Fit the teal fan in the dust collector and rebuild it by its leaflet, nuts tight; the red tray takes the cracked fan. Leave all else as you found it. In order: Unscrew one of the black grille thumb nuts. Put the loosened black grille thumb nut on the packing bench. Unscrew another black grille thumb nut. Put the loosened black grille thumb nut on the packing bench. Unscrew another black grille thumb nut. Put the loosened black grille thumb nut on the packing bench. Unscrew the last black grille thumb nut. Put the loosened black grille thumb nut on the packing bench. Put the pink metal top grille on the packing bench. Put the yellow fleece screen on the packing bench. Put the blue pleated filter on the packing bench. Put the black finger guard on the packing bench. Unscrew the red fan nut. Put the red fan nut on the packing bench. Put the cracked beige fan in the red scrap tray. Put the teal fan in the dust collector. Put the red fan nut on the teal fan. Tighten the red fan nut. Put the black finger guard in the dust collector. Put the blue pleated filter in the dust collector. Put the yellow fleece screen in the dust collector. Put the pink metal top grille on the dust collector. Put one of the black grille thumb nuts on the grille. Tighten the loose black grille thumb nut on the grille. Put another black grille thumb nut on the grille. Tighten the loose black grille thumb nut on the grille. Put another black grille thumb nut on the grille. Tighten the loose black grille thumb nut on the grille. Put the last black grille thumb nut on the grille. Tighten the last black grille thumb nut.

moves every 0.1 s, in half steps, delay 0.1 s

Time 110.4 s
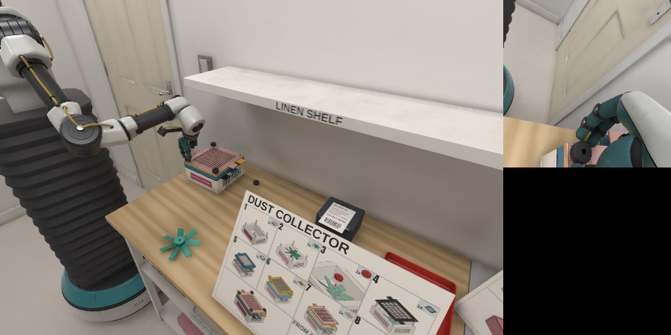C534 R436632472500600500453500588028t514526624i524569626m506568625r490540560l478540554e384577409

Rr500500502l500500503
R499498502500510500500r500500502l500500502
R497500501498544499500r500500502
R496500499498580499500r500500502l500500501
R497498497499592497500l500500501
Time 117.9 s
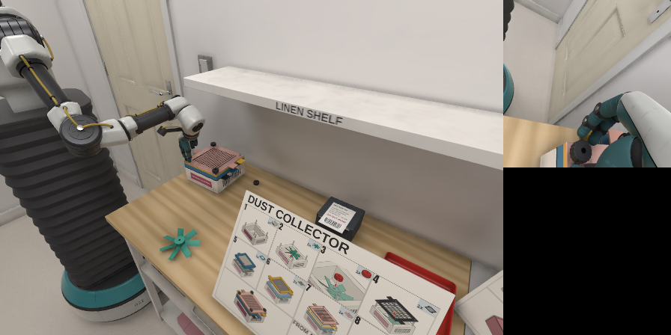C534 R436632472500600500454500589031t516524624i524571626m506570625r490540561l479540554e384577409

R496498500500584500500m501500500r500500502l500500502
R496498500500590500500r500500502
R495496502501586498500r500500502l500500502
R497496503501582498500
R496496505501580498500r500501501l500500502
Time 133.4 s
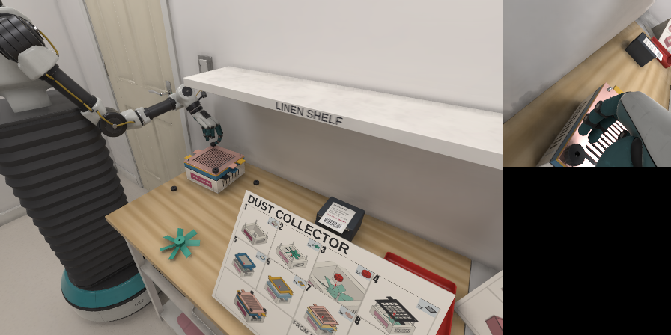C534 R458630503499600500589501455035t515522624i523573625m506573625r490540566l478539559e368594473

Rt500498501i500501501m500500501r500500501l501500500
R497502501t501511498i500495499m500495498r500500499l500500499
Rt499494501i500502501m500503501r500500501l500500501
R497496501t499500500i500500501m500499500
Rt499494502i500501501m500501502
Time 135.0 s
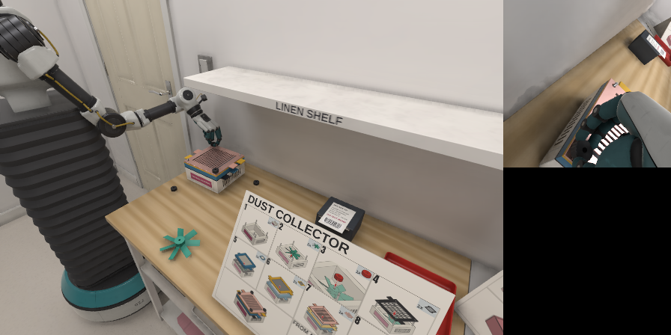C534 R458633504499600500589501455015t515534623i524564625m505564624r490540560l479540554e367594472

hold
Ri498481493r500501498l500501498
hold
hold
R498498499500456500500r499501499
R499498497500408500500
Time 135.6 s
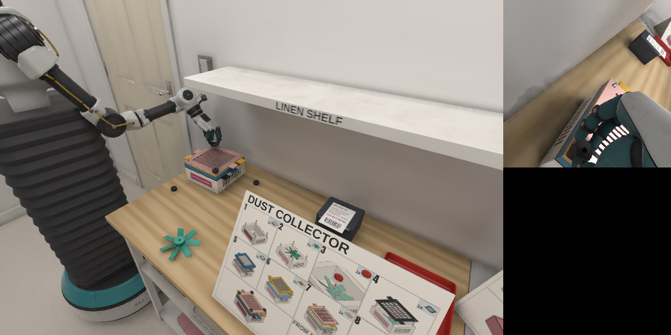C534 R458633504499600500590501457014t515534623i525563625m504564624r490541557l478542551e367594472

R498496495501384498500
R499498497503384499500r500502499
R501498498502386501500
R500498500500386500500
R500498500501388498500
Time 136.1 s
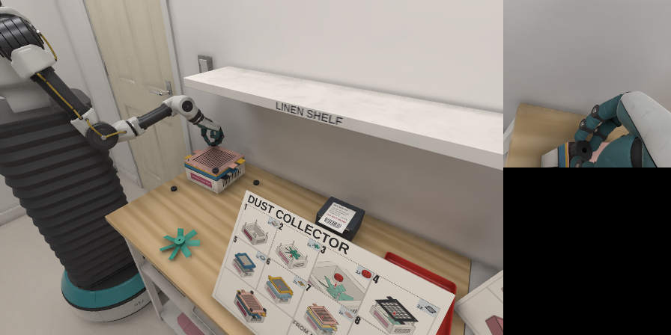C534 R458633503499600500586501551014t517534623i525563625m504563624r490543556l478542551e369597452

R500498500502392501500
R500498500502394501500
R500498500502396501500
R499496502502416501500t502535482m501484493
R499496502502452501500
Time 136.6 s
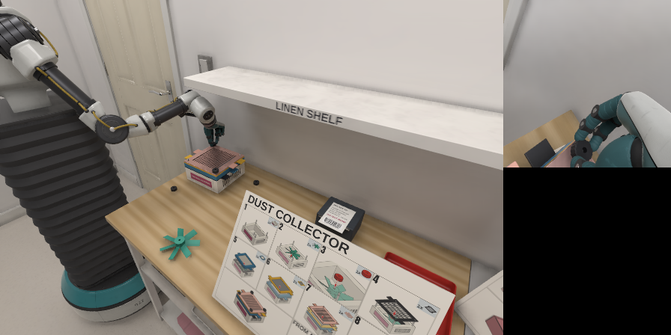C534 R458633503500600500510500599014t517534623i525563625m504563624r490543556l478542551e385588444

Rt500519493i497490497m501492497
Rt500501500i499500500m499500500
Rt500498500i500502500m499502500
Rt500496500i501504500m499504500
Rt500493500i501505500m501506500r500499502l500499501
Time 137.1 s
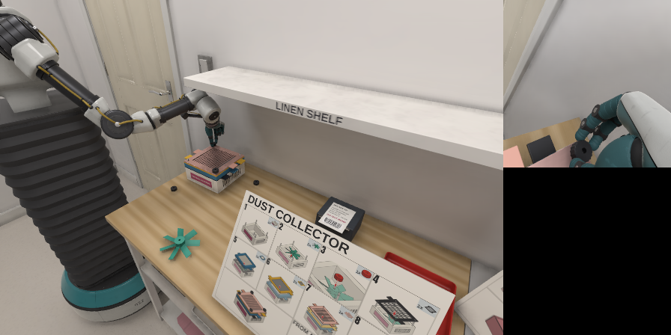C534 R458633503500600500498500600019t517531624i525565625m503565624r490543556l478542551e389585446

Rt499492500i500505500m502506500r500496503l500498504
Rt498494501i499502500m502502501r500499505l500499503
Rm502500501r500499503l501499505
Rt499500501r500501505l501499504
Rm501500500r500499505l501499504
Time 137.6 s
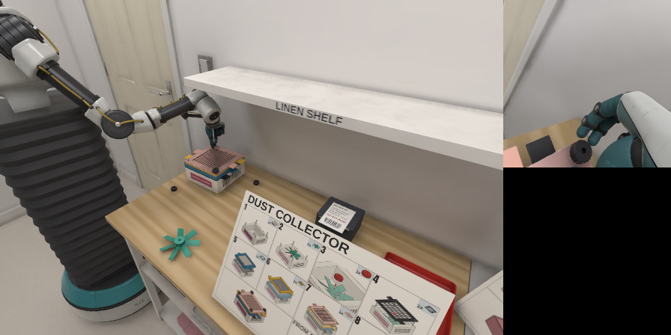C534 R458633503500600500498500600032t515523624i524570625m506570625r490541561l478540556e389585446

Rr500499505
Rr500500502l500500502
Rr500500501
R497496501500506500500
R496498500500542500500
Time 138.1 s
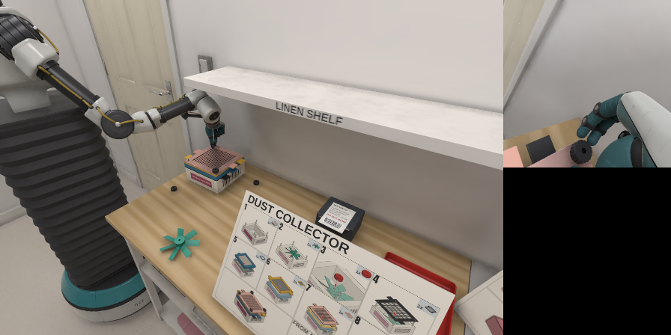C534 R458633503500600500498500600031t515524625i524570625m507570625r490540566l478539560e389585446

R493498502498580499500
R491498501498600499500
R495496502501606498500
R497496503501608498500
R496496505499608497500
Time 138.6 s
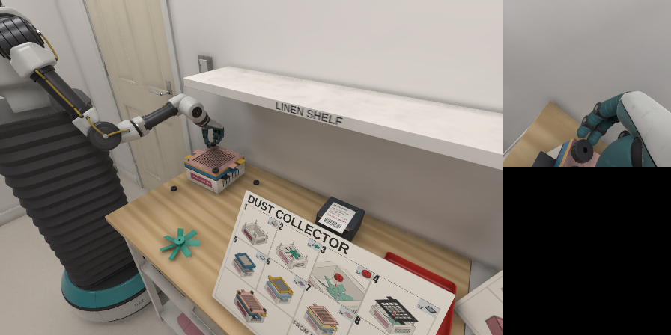C534 R458633503499600500566500575031t515524625i524570625m507570625r490540566l478539560e376593444

R498496506498612499500
R499498504498616499500
R499496504498618499500t500506500i500495500m500495500
R499496504498616499500
R499496504497590497500t500506500i500495500m500495500
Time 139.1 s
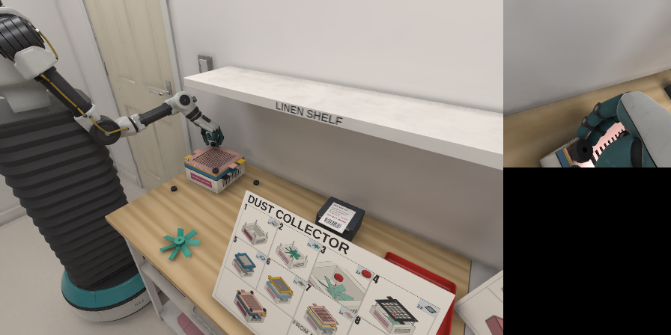C534 R457633503499600501599501485026t515526625i524567625m507568625r490540566l478539560e365597463

R497496501496548499500t500501500i499500500m500499500
R496498500498492499500t500506498i499498499m499496498r500500499l500500499
R496496499499434502500t501514495i499494498m499492497r500500497l501500497
R497496497500398500500t501513496m500493497
R497496497500386500500t500509497i499495499m500495498r500500497
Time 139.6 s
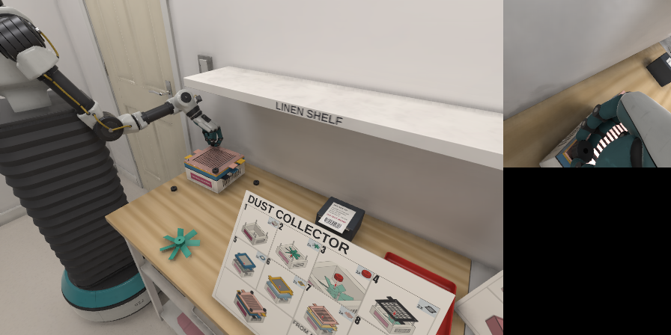C534 R458633504499600500597501474018t516532624i523565625m506566625r490540565l478539559e366596468

R499496497501384498500t499511497i499494499m500494498r500500497l501501497
R498496499500384500500t499513496i499492498m500492497
R498496499502388501500t499517494i499491497m500491497r500500497
R500496500502390501500t500520493i498490497m500490496r500500497l500500498
R501494498502392501500t500521492i498490497m499489496l500500498
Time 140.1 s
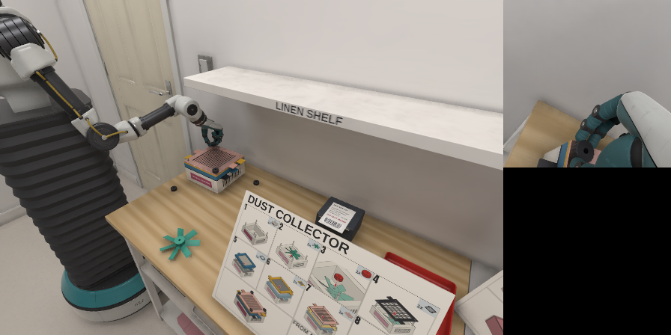C534 R458633503500600499567501574017t516532624i524564625m506565625r490540560l479540554e372596447

R501494498502394501500r500501497l500500498
R502494501502402501500t500516495i499493498m500492497r500501499
R502494501502436501500t500505499i500497499m501497499r500500501l500500501
R499494502502480501500t500499500i500501500m501501500
R497496501500534500500t499497500i500503500m500504500
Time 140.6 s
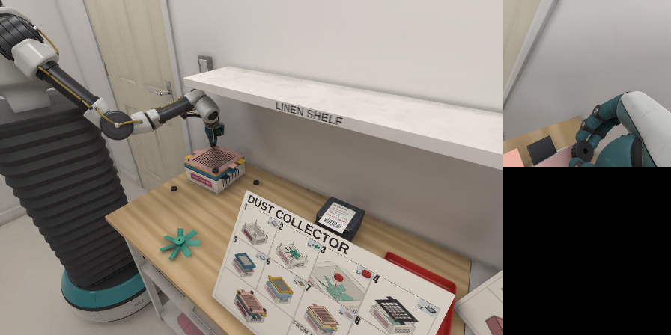C534 R458633503500600500499500600018t518531624i524564625m506565625r491540558l479540553e389585446

R497496501500578500500t499496500i500504500m500505500
R496496500500600500500
R495496502501606498500t499497500m500501500r500500501l500500501
R495496502501608498500t499497500i500501500m500501500r500500502l501499502
R496496505501610498500t499497500i500501500l501498503
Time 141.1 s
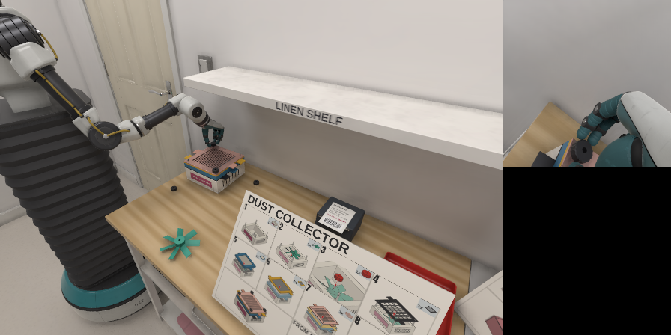C534 R458633503499600500558501581026t517527624i524568625m506569625r491540559l479540554e377593444

R499498504498612499500r500500502
R499500504497614501500t499498500r500500502l500500502
R499498504498616499500t499504500i500496500m500496500r499500505l500501503
R499496504496614499500
R497496503496592499500m500496500
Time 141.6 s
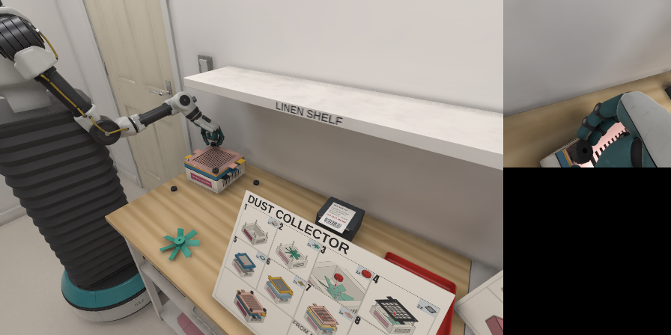C534 R458633503499600502599501485027t515526624i524567625m506568625r490540564l479539558e365597463

R497496503496550499500t500504500i500496500m500496500l500500501
R497498501497492501500m500496500
R496498499499434502500t500504499i500499500m500498499r500500499
R495496496500398500500t501513496i499495498m500494497r500500497l500500498
R497496497500386500500t502522492i498491497m500491496l501500497
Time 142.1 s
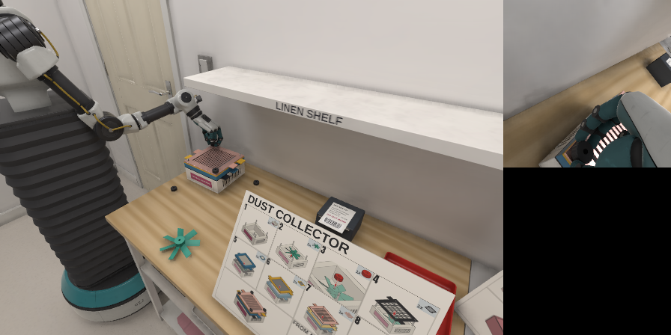C534 R458633503499600500599501484019t516530624i524564625m506565625r490540566l479539560e366596468

R498496499500384500500i498489496m500490496r500500497
R500496500502384501500t501521492i498487496m500489496r500500497l501501497
R500496500502390501500
R500494500502390501500r500500497l500500498
R499496502502394501500r500501497l500500498
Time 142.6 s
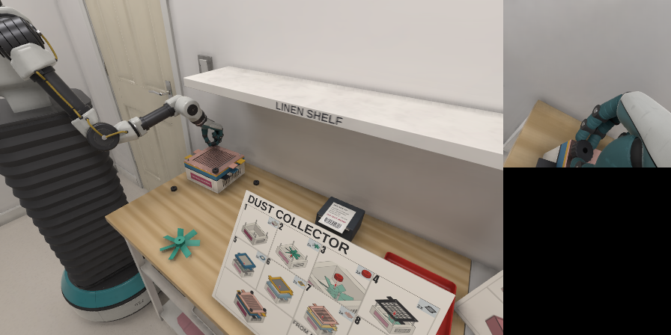C534 R458633503500600499567501574016t516532623i524564625m506564624r490540561l479540555e373595447

R499496502502394501500
R499494502502402501500t500516494i499491497m499493497r500500498
R499494502502436501500t500506498i500497499m500498499r500499501
R497494501502478501500t500499500i500502500m500501500l500500501
R497496501500536500500t500498500i500504500m501504500
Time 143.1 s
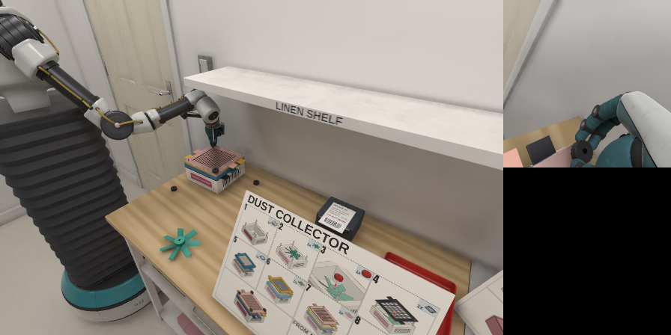C534 R458633503500600500498500600017t516531624i524563625m506563624r490540559l479540554e389585446

R496496500500580500500t500497500i500505500m500505500
R494496500500602500500
R495496502500606500500i500501500m500502500
R497496503501608498500t500497500i500501500r500500502l500500502
R497498503499610497500m500501501l501499503
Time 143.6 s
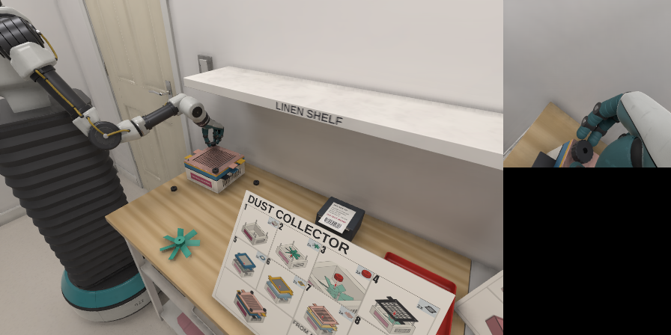C534 R458633503499600500558501581026t516528624i524568625m506568624r490540560l478540554e377593444

R497498503498614499500t499497501i500501501
R499498504498616499500m500501501r500500502l501499503
R500496504499616497500t499503500i500496500m500496500r500501504l500500503
R499496504496616499500t499505500i500494500m500495500
R499494504496592499500t500505500i500494500m500495500
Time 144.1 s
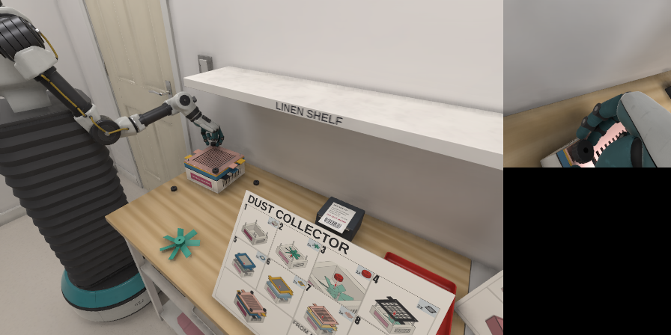C534 R458633504499600501599501486027t515526624i524567625m506568625r490540565l479539559e365597463

R499494502496550499500t500504500i500498500m500501500r500500501
R496496499498492499500t500501499i499498499m500498499
R495496496500434500500t501508497i499496498m500494497r500500498l501500498
R495496496500398500500t502517494i498491497m499490496r500500497l501500497
R497496497501386498500t502521493i498488497m499489496
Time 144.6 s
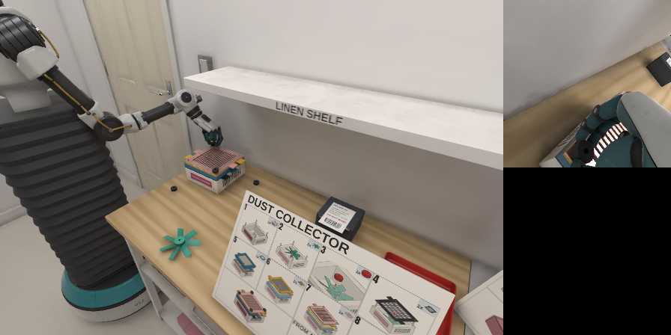C534 R458633504499600500599501484019t516531623i524564625m507565625r490540565l479539559e366596468

R499494497501384498500t500521493i498488496m499489496r500500497l501500497
R499494497500384500500i498488496m500489496r500500497
R501494498502388501500l501500497
R501494498502392501500r500500497
R501494498502394501500t499521492l500500498
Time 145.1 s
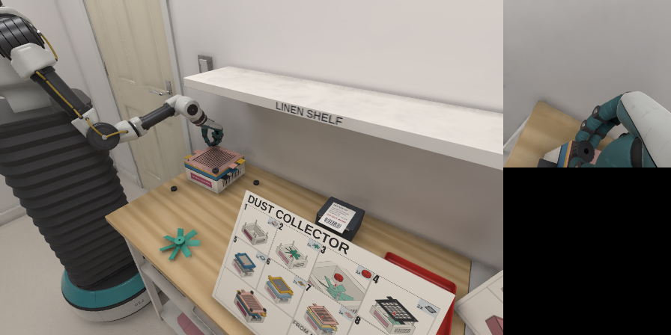C534 R458633503499600499567501575016t517532623i523563625m506564624r490540561l480539555e373595447

R503496499502394501500
R502494501502402501500t499516494i499491497m500492497r500500498l500500499
R502494501503436499500t499506498i500497499m500497499r500501500
R502494501502472501500t500499500i500501500m500501500r500500501l501500501
R500494500t500497500i500504500m500504500
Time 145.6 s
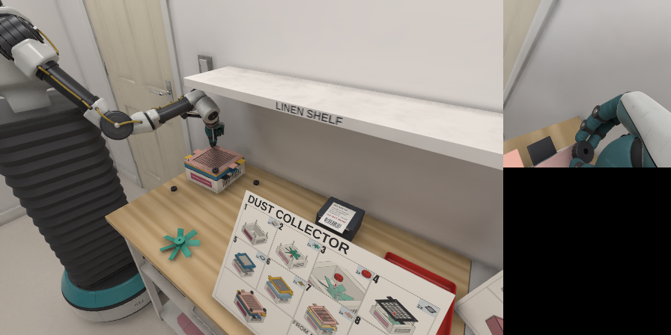C534 R458633503500600500499500600017t517531624i524563625m506564625r491540559l479539553e389586446

Rt500496500i499504500m500505500
hold
Ri500502500m500501500
Rt499498500i500502500m500501500r500500502l500500502
R496496500501522498500t498497500i501502500r499501503
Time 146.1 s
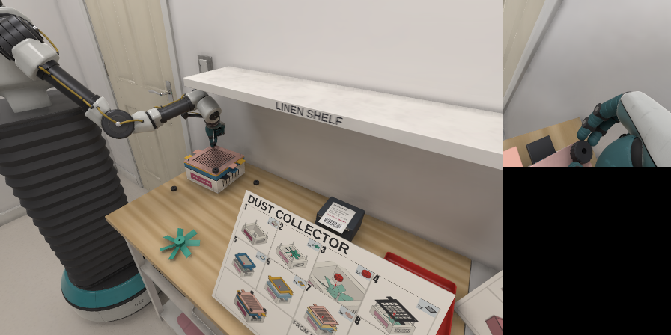C534 R458633503500600500498500600026t517527624i523568625m506569625r491540560l480539554e390585447

R496496500501562498500t498497501r499500504
R494496500500592500500r499501503l500500502
R493496502500604500500m500500501r500500502
R495496502501606498500r500500502l500500502
R496498505499608497500l500500502
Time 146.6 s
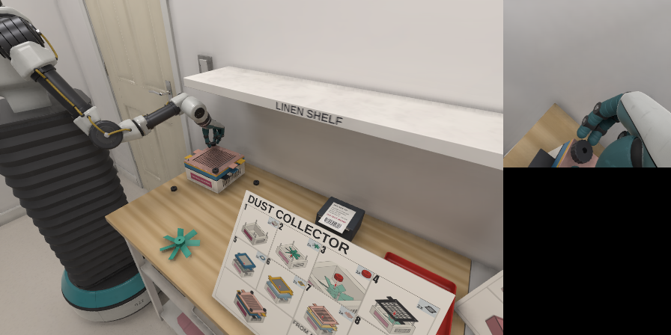C534 R458633503499600500550500586031t515524624i524569625m506570625r490541564l479539557e379592443

R497496503499610497500
R497498503498614499500r500500501
R499498504498616499500t500506500i500496501m500494500
R498496506498616499500
R498496506498608499500i500496500m500494500
